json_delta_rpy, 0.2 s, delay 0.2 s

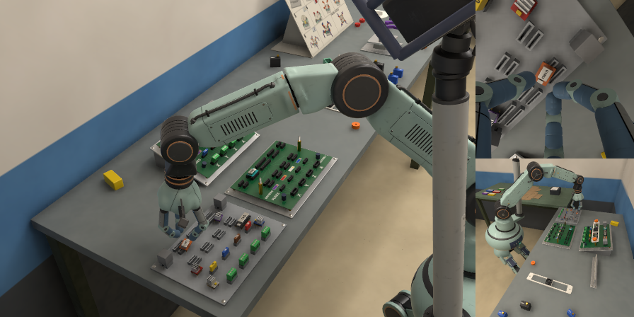R 383 490 54, 11 8 -99, 86 49 13, 15, tips 0 -32 147, 6 3 144, -7 3 146. Base. Camera -335 869 820, 64 -50 -59, -64 -76 -6

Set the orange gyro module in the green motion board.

{"arm": {"position": {"x": 1.6, "y": 1.7, "z": -14.5}, "rotation": {"roll": -0.5, "pitch": -0.1, "yaw": -0.5}, "grip": 0.09}}
